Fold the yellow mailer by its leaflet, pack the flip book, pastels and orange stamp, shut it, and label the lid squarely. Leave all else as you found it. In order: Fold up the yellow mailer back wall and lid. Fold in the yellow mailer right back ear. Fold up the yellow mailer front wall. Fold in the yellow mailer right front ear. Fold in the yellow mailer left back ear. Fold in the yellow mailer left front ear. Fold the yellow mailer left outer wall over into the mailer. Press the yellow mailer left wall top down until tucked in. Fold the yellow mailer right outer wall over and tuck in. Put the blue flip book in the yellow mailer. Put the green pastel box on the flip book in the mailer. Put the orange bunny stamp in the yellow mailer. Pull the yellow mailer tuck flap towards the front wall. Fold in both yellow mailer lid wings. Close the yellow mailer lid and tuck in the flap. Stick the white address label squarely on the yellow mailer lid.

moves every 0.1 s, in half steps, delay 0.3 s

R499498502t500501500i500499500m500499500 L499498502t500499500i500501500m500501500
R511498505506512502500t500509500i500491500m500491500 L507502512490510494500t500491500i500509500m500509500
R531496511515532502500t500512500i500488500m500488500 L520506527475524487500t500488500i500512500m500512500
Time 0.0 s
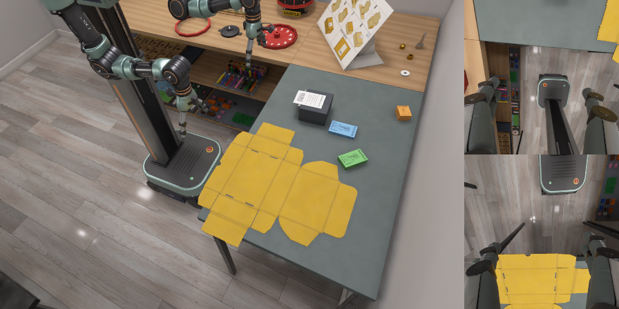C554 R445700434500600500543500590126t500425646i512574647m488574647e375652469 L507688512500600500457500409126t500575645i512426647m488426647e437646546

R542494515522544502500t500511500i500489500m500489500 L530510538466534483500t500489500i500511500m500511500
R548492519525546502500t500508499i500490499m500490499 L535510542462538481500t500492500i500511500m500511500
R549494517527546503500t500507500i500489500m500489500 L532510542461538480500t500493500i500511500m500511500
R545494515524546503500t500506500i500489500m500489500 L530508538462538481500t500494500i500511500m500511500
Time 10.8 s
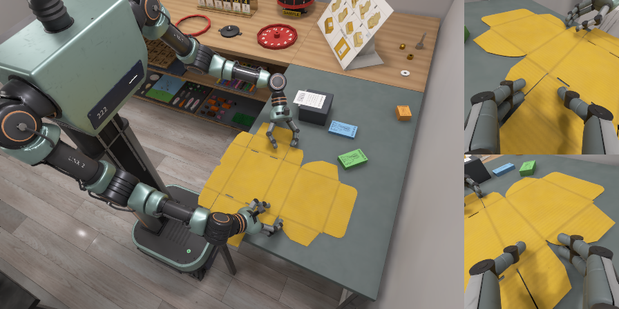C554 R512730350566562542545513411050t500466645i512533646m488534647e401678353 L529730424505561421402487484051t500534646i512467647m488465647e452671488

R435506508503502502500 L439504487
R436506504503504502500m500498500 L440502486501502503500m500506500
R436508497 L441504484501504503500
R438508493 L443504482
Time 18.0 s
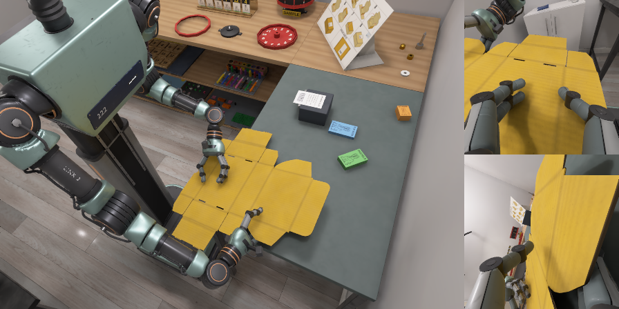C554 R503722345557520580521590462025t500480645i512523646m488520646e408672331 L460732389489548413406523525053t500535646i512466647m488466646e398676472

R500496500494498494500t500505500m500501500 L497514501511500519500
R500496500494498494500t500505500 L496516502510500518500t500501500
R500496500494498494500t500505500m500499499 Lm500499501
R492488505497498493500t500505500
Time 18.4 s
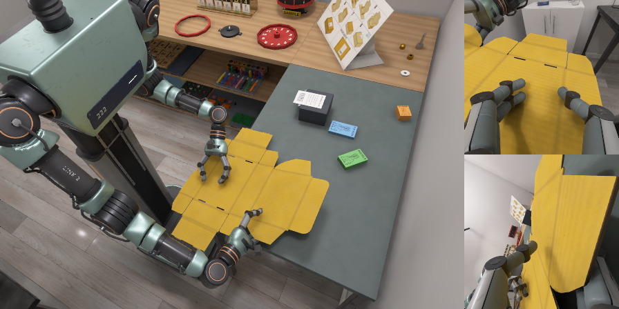C554 R503722345557520579526587459019t500486645i512524646m488519647e407673331 L461731389483552416404509525051t500535645i512466647m488467646e402678470

R478470512500498493500t500505500 Lm500498502
R465460521499498487500t500501499i500498500m500497499
R458460525496496481500t500507496i500493498m500490497 Lm500497503
R453464525490494475500t500514491i500486495m500483494 Lm500496503
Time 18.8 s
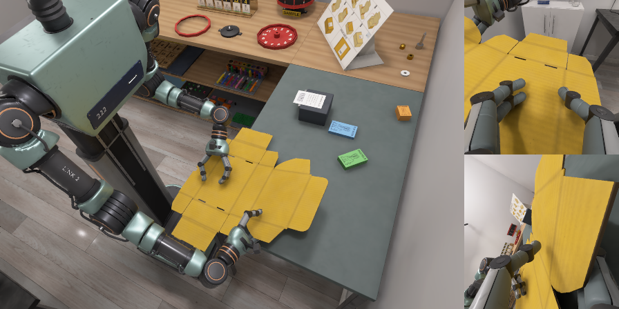C554 R502720346557519580531585457014t500491645i512524647m488521647e406673332 L461731389481552417403504525051t500535645i512466647m488468645e403678470

R452468526488494471500t500520488i500482494m500478492 Lm500495503
R450474530487494465500t500514491 Lm500493503
R447482530483494463500t500511494m500482494 Lm500490503
R446490532480494464500 Lm500484504
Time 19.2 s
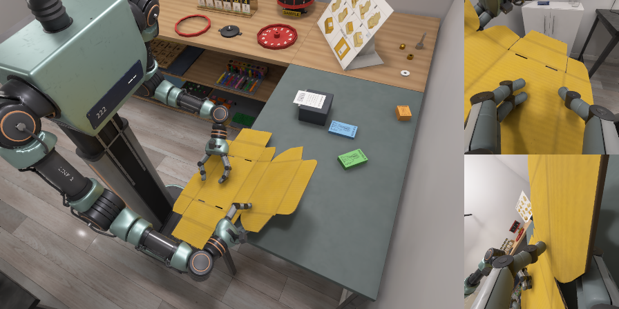C554 R493711350558515580545576453000t500501640i512517644m488517646e394679336 L461730389481552417403505525050t500535645i512466647m488471646e403678470

R442500534480494464500t500511494i500488496 Lm500479505
R441508536478494464500m500482493 Lm500474505
R442516534475494465500t500512493i500490497 L499516497502502504500m500472505
R447518530475494465500 L499516497m500469504
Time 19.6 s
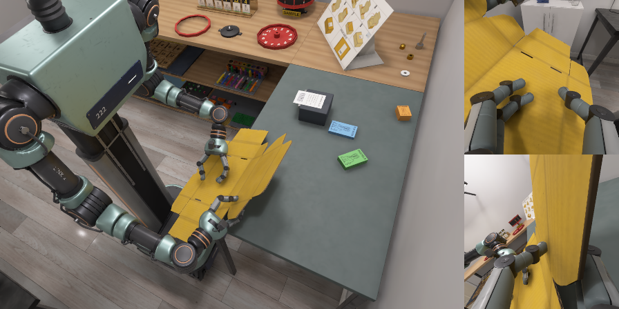C554 R483707355559510580565554446000t500502640i512515644m488516646e381681341 L460731390480553417403503525045t500535645i512466647m488480644e403678470

R452522526475494465500 Lm500466504
R457526522476494468500t500513492i500493497m500479491 Lm500465504
R462530518477494469500 Lm500463503
R468534517478494472500 Lm500465502
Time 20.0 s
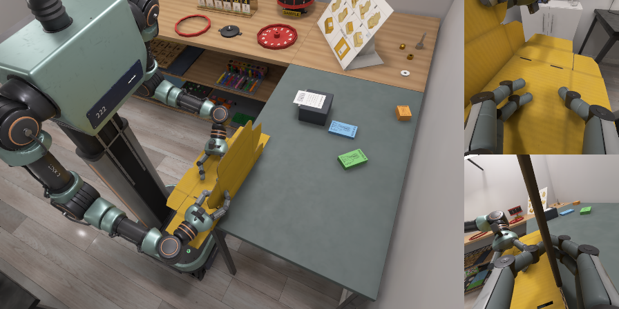C554 R472709362559508581577524441000t500501641i512513644m488518647e370682347 L460731390479553418403502526046t500535645i512466647m488478644e403678470

R467540514476496470500 Lm500467500
R486528503487498487500
R521504485505500515500i500491496m500481492
R547486471519502533500 Lm500479499
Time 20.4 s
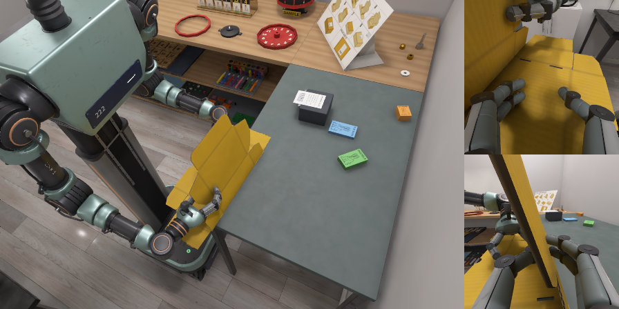C554 R464712367558507581581492443000t500500641i512513644m488518647e364681350 L459731390479553417403503526053t500535645i512466647m488464647e403678470

R557478467524504537500 Lm500481500
R557480467523504534500t500515491i500489496m500480492 Lm500483500
R558480468522502533500 Lm500485500
R558480468523502531500 Lm500488500
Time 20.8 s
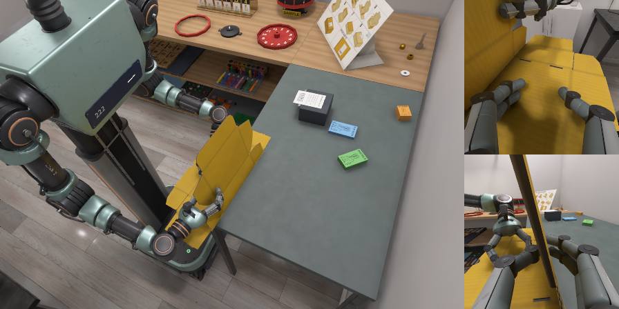C554 R468710364558508581581501442000t500500642i512513644m488517646e366682349 L459731389480552417403504526056t500535645i512466647m488458647e403678470

R557486470521504530500 Lm500491501
R554496471518504528500t500508496i500493498m500491497 Lm500494501
R551502473514504526500t500500499i500499500m500501500 Lm500498501
R541500476511504519500t500499500i500501500m500503500 Lm500502501
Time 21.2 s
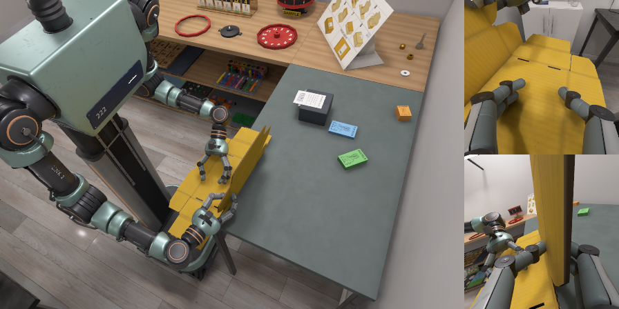C554 R480708358557509582576531443000t500501642i512514644m488515646e376682344 L460730389480552417404505526058t500535645i512466647m488454647e403678470

R523498486505502510500t500498500i500502500m500504500 Lm500507501
R505502496t500497500i500503499m500504500 Lm500510501
R500502500t500486501i500508500m500508500 Lm500512501
Rt500477503i500517501m500513500 Lm500515500
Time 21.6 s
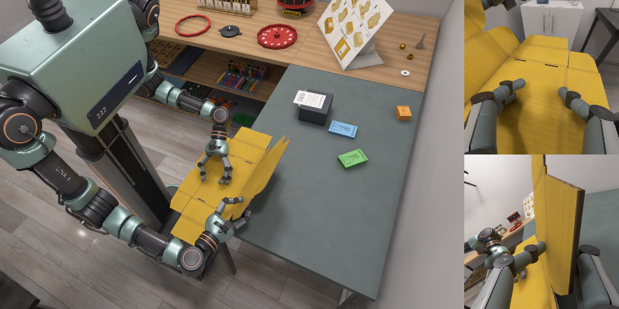C554 R489708353557510581569548446001t500499642i512517645m488517647e387680339 L461731389480552417404505526060t500535645i512466647m488451647e403678469

Rt500478503m500509500 Lm500518500
Rt500485502m500503500 Lm500520499
Rt500492501 Lm500522498
Rm500499500 Lm500524498
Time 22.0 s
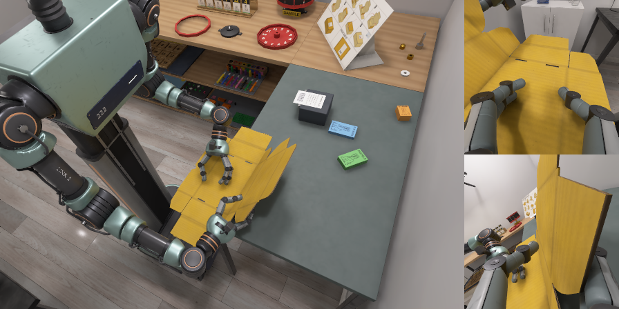C554 R490708352557511581568549445028t500483644i512528646m488527647e388680339 L461731389481552417403505526059t500535645i512466647m488452647e403678469

Lm500526497
R490498482501502503500 Lm500526497
R481502452503502507500 Lm500523497
R473504431505502510500i500499501 Lm500519497
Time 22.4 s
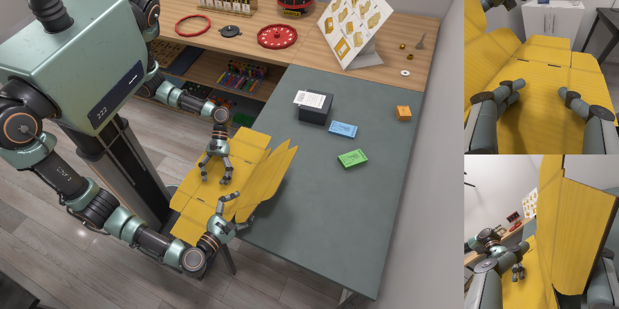C554 R490708352557511581568549445043t500472646i512534646m488528647e388680339 L462731388481552417403505525056t500535645i512466647m488458647e404678469

R470504424505500510500i500498501
R471504430503500507500i500496500
R473504438501500503500i500494500 L487516506t500499500i500501500m500515498
R478504453493494493500 L491504504t500491500i500509500m500512500
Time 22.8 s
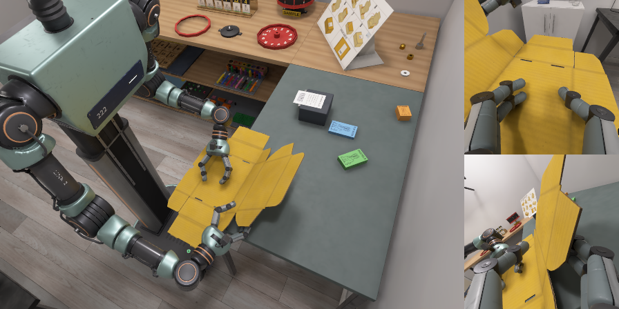C554 R486709341558512581564554446043t500471646i512534647m488528647e386679333 L462731389481552417403504525051t500535645i512466647m488468646e404678469

R485506476483486478500 L497488501504504505500t500488500i500512500
R491506492477482466500 L512480493500512500500t500488500i500512500m500511501
R492508497471482460500 L529484485495520492500t500489500i500507500m500504501
R493508500470480457500 L535494482494526487500t500495500i500505500m500503501
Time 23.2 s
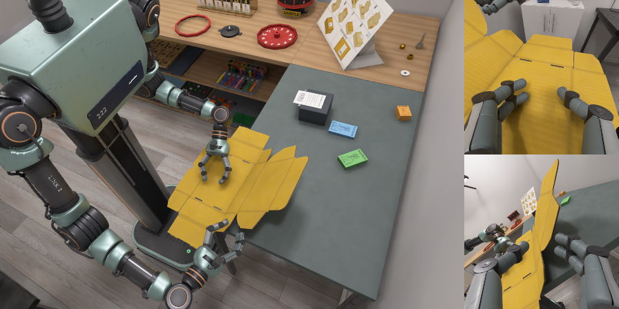C554 R481710329555513582568551446040t500471646i512529647m488528647e385677323 L461731389480554418403503526042t500531646i512470647m488475646e404679469

R492508502470478457500 L536500480493526486500t500499500i500501500m500501500
R493506500470478457500 L536500480493526486500t500496499i500505499m500505499
R490508501469480459500 L536500480494528484500t500499500i500501500m500501500
R492508502469480459500 L531504484494524487500t500496499i500503499m500503499
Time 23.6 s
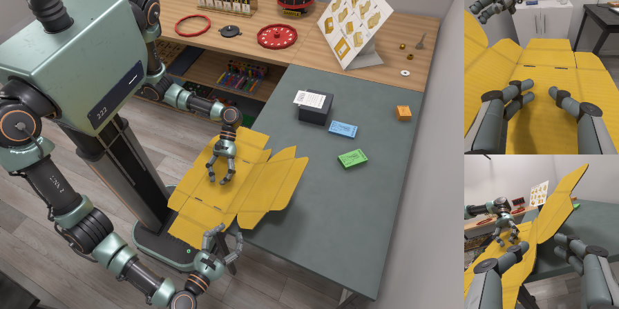C554 R479712329547515587585517451040t500471646i512528647m488528647e390675320 L467728385471553420409510540022t500520646i512480647m488482647e412681466

R493506503472480458500 L521514490496516491500t500500501i500501500m500499500
R493506503472480458500 L512518496499508494500
R492506505469478459500 L503516499t500501500
R494506506469478459500 L499516502
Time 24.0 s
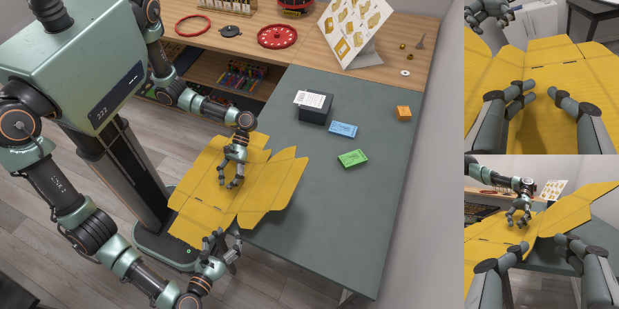C554 R478714328539521590591479465040t500471646i512528647m488528647e394673319 L474729382462552424419521555017t500517645i512482646m488484646e425682459

R495506504472480458500 L496518502
R497508505472480458500 L498520503
R500508504472480458500 L498520503
R501510506470480457500 Lm500498501
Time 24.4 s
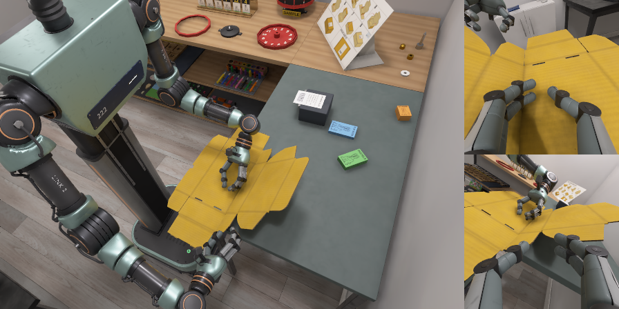C554 R476716329533529590583446487040t500471646i512528647m488528647e395673319 L476732381461552424421523557018t500518645i512483646m488484646e428682458

R500510507469480459500 Lt500497499i500503499m500501500
R500510507471480460500 L498520503504500500500t500494499i500504499m500502500
R500508507470478457500 Lt500494498i500505499m500503500
R502508508470478457500
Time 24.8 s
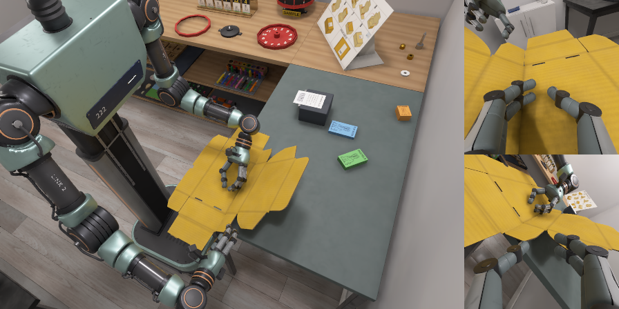C554 R475718330530538588562422512040t500471646i512528647m488528647e395673320 L475732381461552424421524557018t500518645i512483646m488483645e429682458

R502508508471480460500 Lt500505502i500497501m500499503
R502508508473482461500 Lm500498503
R500504507483488478500 Lm500498504
Lm500497504
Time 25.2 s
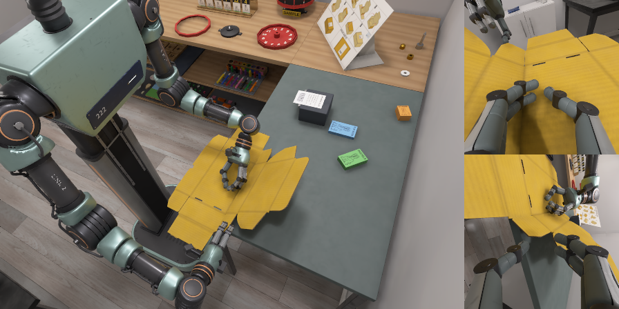C554 R475721332530547583531413538040t500471646i512528647m488528647e392675323 L476732381461552424422525557009t500512643i512488645m488484644e429682457

R503500499500500500500
Lt500503500
Lm500496503
L500500500500500500500
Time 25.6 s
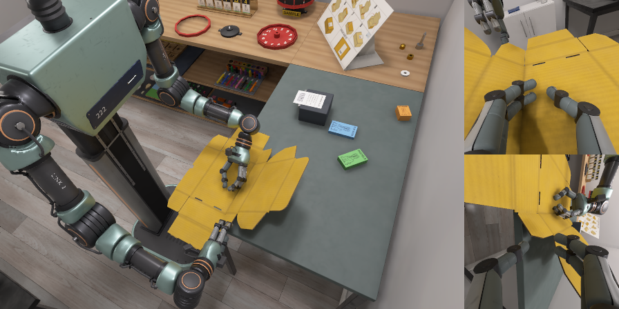C554 R475722333531551580516414549040t500471646i512528647m488528647e390676325 L476732381461552424422525557015t500516645i512484646m488485646e429682458

Lt500503501m500495503
Lt500502501
Lt500501501m500499500
Lm500502498
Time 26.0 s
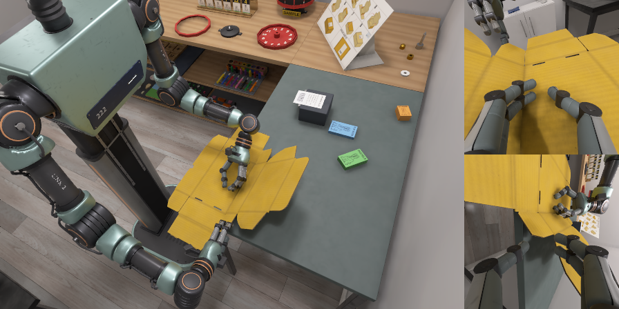C554 R476722332531551580516414548040t500471646i512528647m488528647e390676325 L476731381462552423422526557019t500519645i512484646m488482648e428682458

R496500502498500499500 L497502501t500500501
R496500502493494488500 L496510502503500502500
R496498502485488476500 L494520506505498503500
R497502505477484466500 L494522506506498502500
